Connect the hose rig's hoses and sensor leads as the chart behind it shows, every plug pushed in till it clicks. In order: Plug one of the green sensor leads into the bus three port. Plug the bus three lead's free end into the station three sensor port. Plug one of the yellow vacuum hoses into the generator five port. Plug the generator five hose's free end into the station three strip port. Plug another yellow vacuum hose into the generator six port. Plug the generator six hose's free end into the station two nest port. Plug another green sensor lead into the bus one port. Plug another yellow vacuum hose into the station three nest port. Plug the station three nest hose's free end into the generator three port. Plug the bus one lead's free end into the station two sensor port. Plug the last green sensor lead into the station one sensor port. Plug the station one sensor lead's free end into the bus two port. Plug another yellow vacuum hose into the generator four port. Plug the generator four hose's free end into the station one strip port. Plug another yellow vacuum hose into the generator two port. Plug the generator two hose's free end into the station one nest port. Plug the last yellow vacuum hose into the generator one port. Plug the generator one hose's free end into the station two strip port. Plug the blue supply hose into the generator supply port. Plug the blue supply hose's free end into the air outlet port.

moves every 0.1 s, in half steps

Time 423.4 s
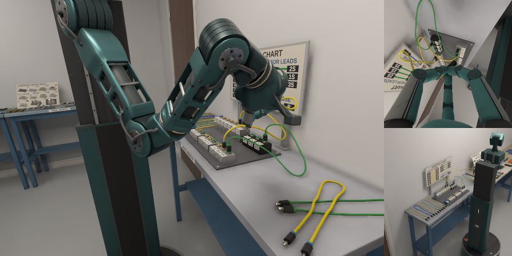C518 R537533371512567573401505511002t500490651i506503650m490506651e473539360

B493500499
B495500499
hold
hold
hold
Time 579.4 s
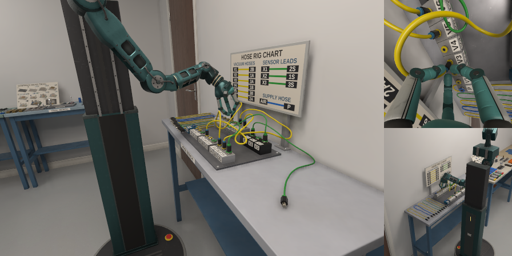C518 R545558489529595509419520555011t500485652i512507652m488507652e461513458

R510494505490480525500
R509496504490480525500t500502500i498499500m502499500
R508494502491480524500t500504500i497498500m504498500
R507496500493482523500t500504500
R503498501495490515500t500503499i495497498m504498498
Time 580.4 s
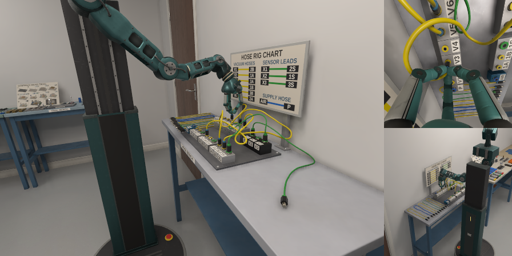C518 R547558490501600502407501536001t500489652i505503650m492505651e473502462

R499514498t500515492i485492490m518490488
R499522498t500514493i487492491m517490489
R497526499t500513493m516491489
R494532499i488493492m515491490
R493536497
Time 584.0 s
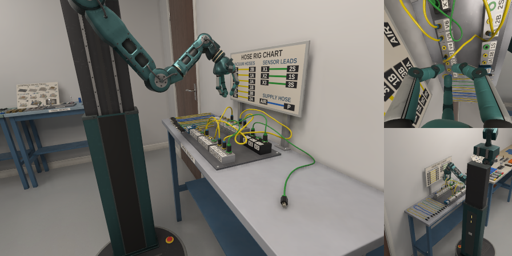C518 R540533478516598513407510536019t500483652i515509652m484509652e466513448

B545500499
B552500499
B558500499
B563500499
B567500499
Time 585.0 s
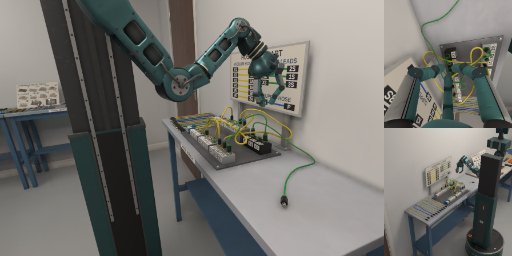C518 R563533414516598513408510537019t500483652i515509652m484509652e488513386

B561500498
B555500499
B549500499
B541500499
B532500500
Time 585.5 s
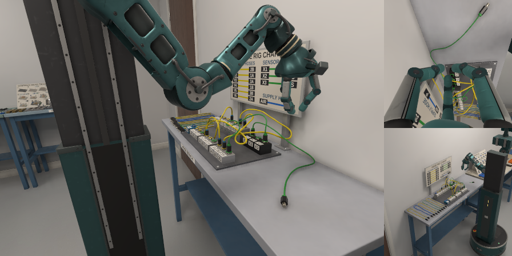C518 R573533386516598513408510537019t500483652i515509652m484509652e498513359

B523500500
B514500500
hold
hold
hold
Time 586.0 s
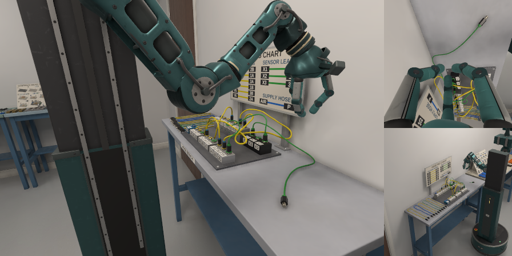C518 R575533380516598513408510537019t500483652i515509652m484509652e500513353

hold
hold
hold
R495514492495496503500
R486528490489492509500
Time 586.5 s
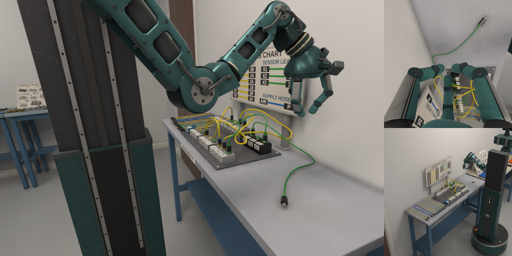C518 R575534380515598512407510536019t500483652i515509652m484509652e500513353

R483538487482488513500
R483538485481488514500
R483540485480486517500
R485540483477484519500
R485540483476484518500
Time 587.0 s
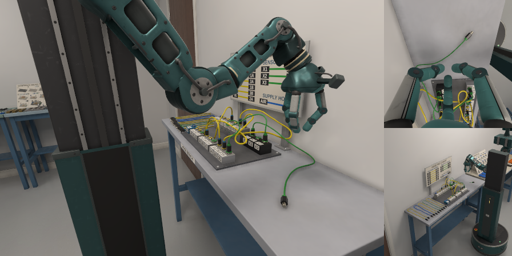C518 R570545375500600495403501523019t500483652i515509652m484509652e499513353

R484540486476484518500
R483538487477484519500
R484538486477482519500
R484540486476482518500
R485542488476484518500
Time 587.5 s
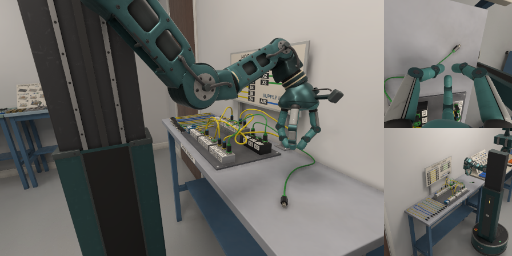C518 R565556371485595471401487509019t500483652i515509652m484509652e501511356

R485544488477484517500
R485544488479486515500
R489542490481488514500
R490542492484490512500
R494544494491492508500
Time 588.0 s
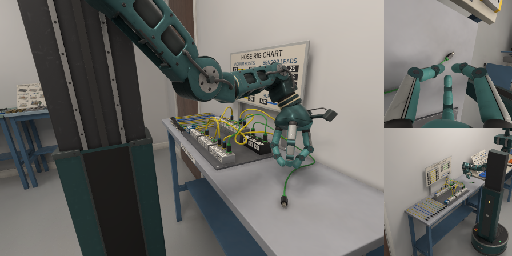C518 R562566368477585453403475501019t500483652i515509652m484509652e503508360

R496542498496496505500
R499526498498498501500
hold
hold
hold
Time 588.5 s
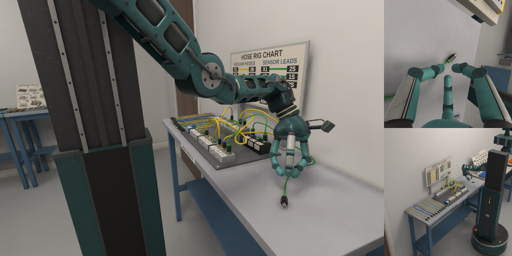C518 R561573367476583449404472499019t500483652i515509652m484509652e504507361

R492516491498500501500
R487532482495500503500
R483540477492500503500
R485540476492500503500
R487542482
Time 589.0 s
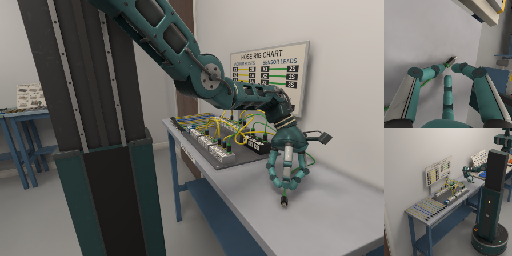C518 R558580362474580445405470501019t500483652i515509652m484509652e504507360

R493536488498500501500
R497528495
R500522500
R496520500t500499501i498499500m500500501
Rt500500502i499499500m501500502
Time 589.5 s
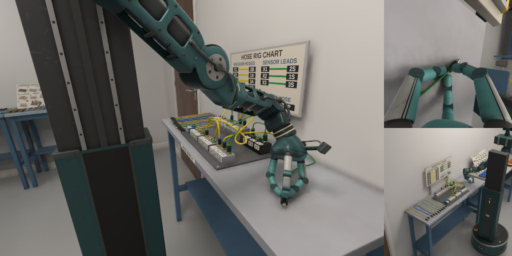C518 R558585361475579444405470501013t500488650i516509652m488507650e507503362

R494518499501500502500i500500501
Rt500500503m501499502
R493516497t500500503i499500500m501499502
Rt500501502m502499501
Rt500496501m503498501
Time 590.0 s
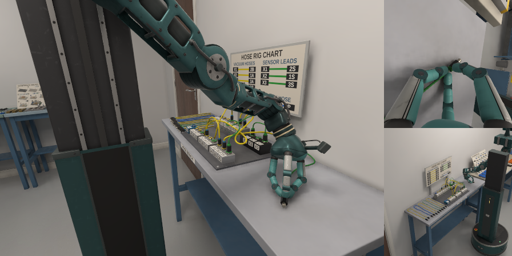C518 R558585362475579444405470501009t500491651i516510653m491505652e507503362

Rt500496501
Rt500502500i495497498m503498499
Rt500504499i491495496m505497497
R492516495
R492508495
R492498495
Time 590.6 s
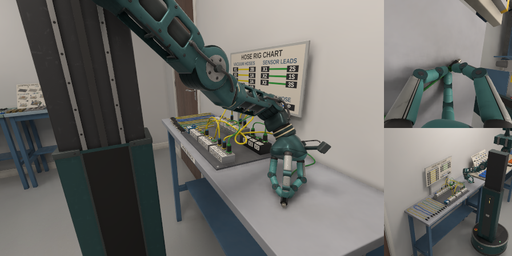C518 R558585361475579444405470501007t500491651i515509652m492505652e506504362

R493488497
R496480498
R497470499t500505498
R497464499
R500458500
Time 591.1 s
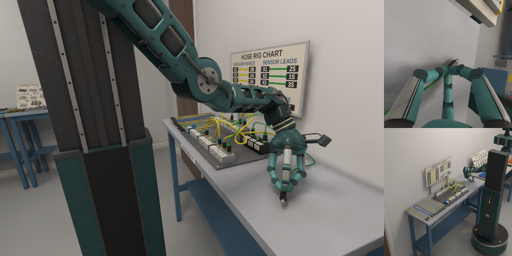C518 R557579361474579445405470501002t500491652i509505650m492505652e502509359

R500456500
R500470500
hold
hold
hold
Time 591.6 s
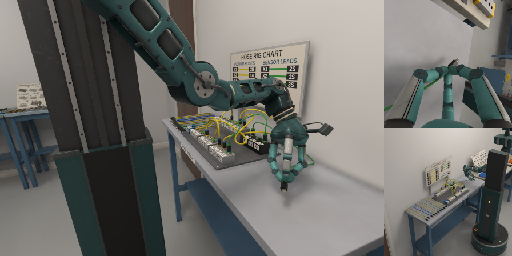C518 R557573361474579445405469501002t500491652i509505649m492505652e500511358

R502488499506502494500
R499476498511504488500
R495470496515506483500
R492468495518506479500
R490466495520508476500
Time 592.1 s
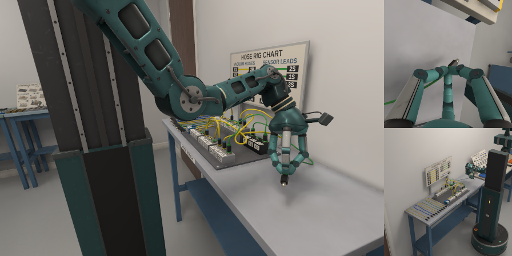C518 R557567361482587455402481502002t500491652i508505649m492505652e493517352

R489466493520508476500
R487468494523508476500
R487470494523508476500
R487472494522508475500
R489472493522508475500
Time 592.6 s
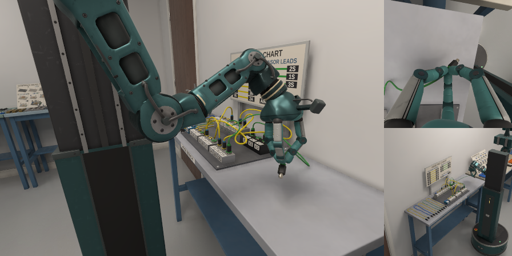C518 R553558360504597477401506508002t500491652i508505649m492505652e481524344

R487474494522508475500
R487474494522508475500
R487476494522508475500
R487476494523508476500
R486476492523508476500
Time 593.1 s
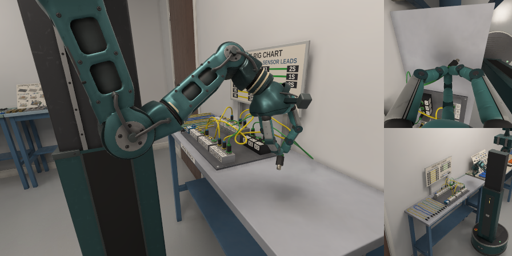C518 R551551359526597496405526519002t500491652i508505649m492505652e468528336

R486476492522510475500
R484476493524510474500
R485474495524508474500
R485474495522508475500
R486474492522508475500
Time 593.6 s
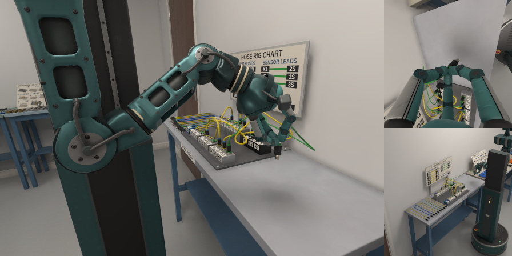C518 R547544358548587513416542534002t500491652i508505649m492505652e454529328

R484474493524508474500
R484472493524508474500
R485472495521506477500
R485472495520506478500
R485474495516506481500
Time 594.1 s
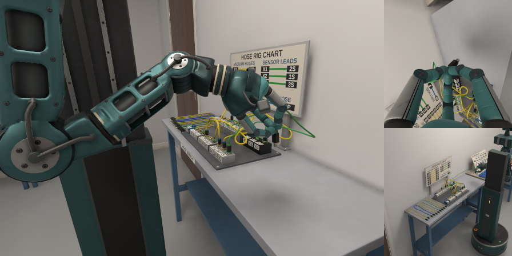C518 R544536356567570525429551548002t500491652i508505649m492505652e440527320

R488476496514506484500
R493486497
hold
hold
hold
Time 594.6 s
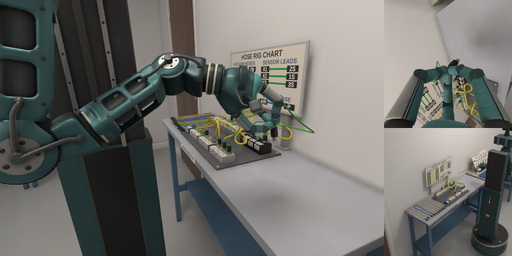C518 R543533356571565526432553552002t500491652i508505649m492505652e437526317

hold
hold
hold
B494500500
B484500500
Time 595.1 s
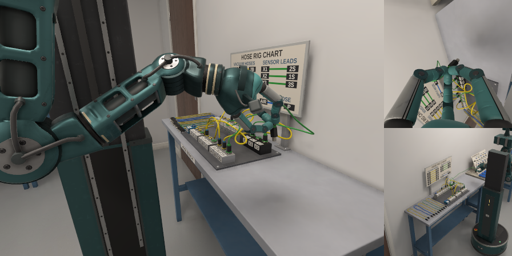C518 R542533357571565527432552552002t500491652i508505649m492505652e437526318

B473500499
R496498509499500498500 B463500499
B453500499
B445500499
B439500499
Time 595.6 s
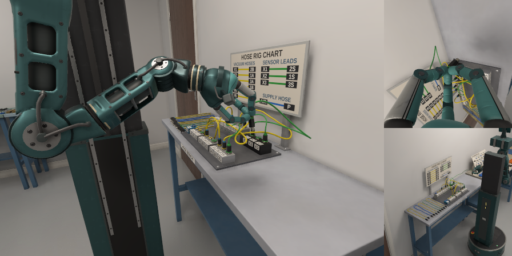C518 R534533379571565526433553552002t500491652i508505649m492505652e429526338

B435500498
B433500498
B433500498
B434500498
B438500498
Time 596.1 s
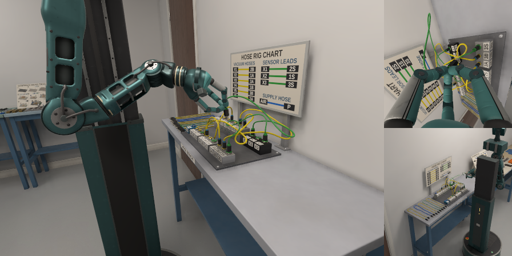C518 R523533413572565526433553552002t500491652i508505649m492505652e417526371

B443500499
B450500499
B459500499
B470500499
B481500500
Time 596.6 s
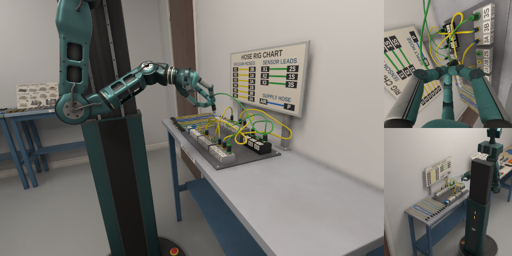C518 R515533434572565525433553552002t500491652i508505649m492505652e409526394

B491500500
hold
hold
hold
hold
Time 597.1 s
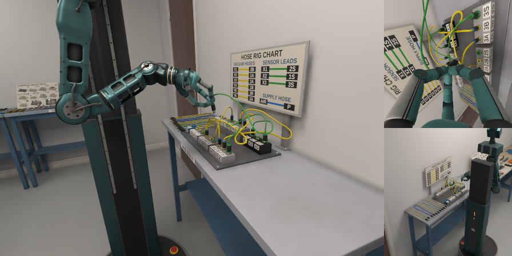C518 R515533434572565525433553553002t500491652i508505649m492505652e409526397

hold
R498500515505494504500
R496504528511488507500
R494524525515482509500
R491550515515478512500
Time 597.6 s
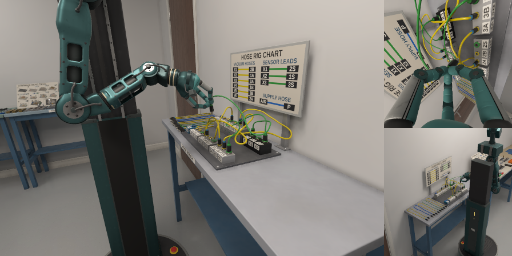C518 R514537439565566538425545549002t500491652i508505649m492505652e408526397

R493572507513482513500
R498586504507488512500
R503586505498496508500
R511574510492504505500
R519554516490506504500
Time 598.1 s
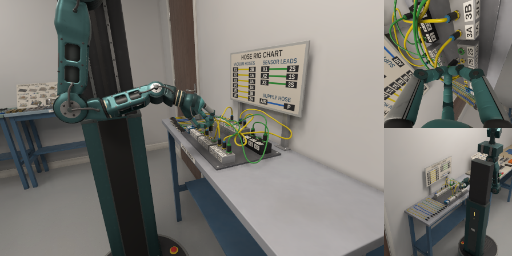C518 R515558442557571541419538546002t500491652i508505649m492505652e407526399

R523534518494504501500
R516516514497502499500
hold
hold
hold
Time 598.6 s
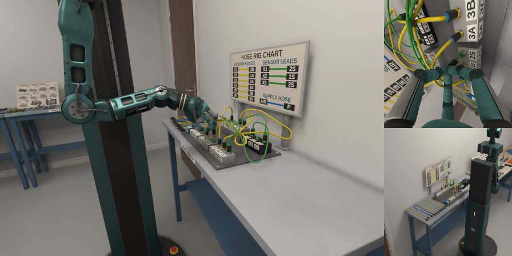C518 R517561444557572539420539546002t500491652i508505649m492505652e411527400

hold
hold
hold
R500512496506496501500
R499520491512494500500
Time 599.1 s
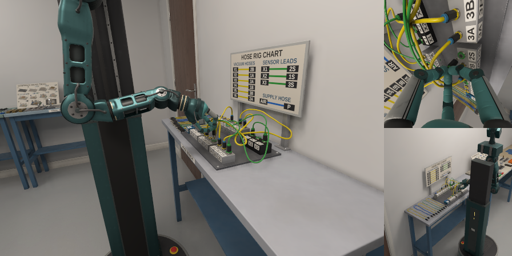C518 R517562443556571542419537546002t500491652i508505649m492505652e411527400

R499518491509496499500
R499510498
R500508500
R500508500
R500508500
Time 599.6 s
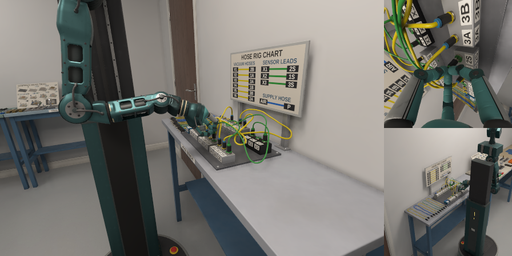C518 R517565443556570545419536546002t500491652i508505649m492505652e409527401

R500508500
R500510500
R500510500
R500512500m506497497
R499514498
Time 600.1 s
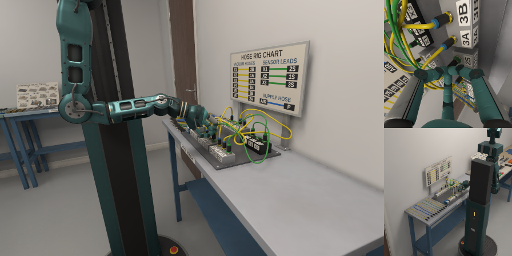C518 R517567443557569545419537546002t500491652i508505649m492505652e409527401

R499514498
R499514498
hold
hold
hold
R502504499
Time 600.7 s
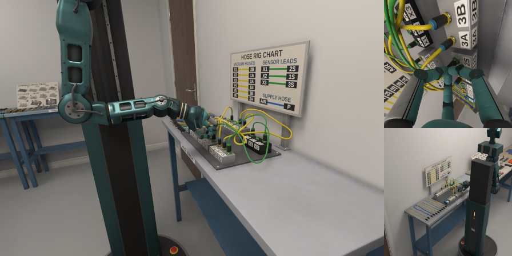C518 R517567443557569545419537546001t500491652i508505649m492505652e409527401

R502500499498500504500
R503498498490500514500t500502499i501500501m503498498
R504498500482500523500t500497500i503502502m498501499
R505496504478500528500t500494501i505503503m495503501
R504496507478500528500t500494501m495503501
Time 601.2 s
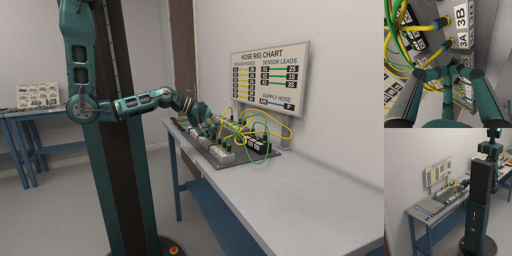C518 R517567442546581537415530543007t500489652i511506651m490506652e415528403

R507496507478500528500t500495501
R507494507478498528500t500498500
R507492507478498528500
R507492507478500528500
R509494506478500528500
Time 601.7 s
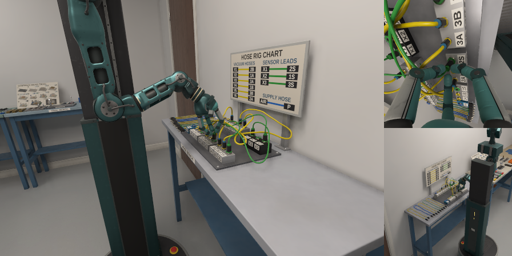C518 R518566444523595519409515537014t500485652i513508652m486508653e432529410

R509496506478500528500t500502500i498499500m503498499
R509496506476500526500t500505500i496498500m505497499
R505496504478500525500m505497500
R502498503487500517500t500504498i495497497m505497497
Rt500514492i483490489m517490489
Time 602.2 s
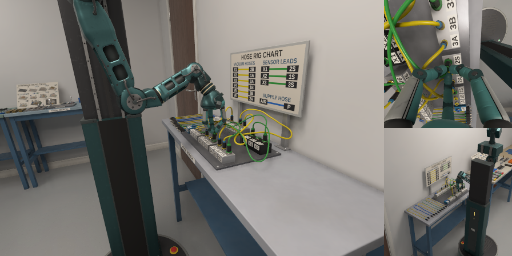C518 R519565444502600501407502536006t500488653i510506652m490506652e447526419

R500502500t500503499i498499499m503498499
R499504498t500508496i493496496m511494494
R499504498t500516491i485491489m520488486
R497508499t500520487i480488484m525486480
R497516499t500519489i482490486m523487483
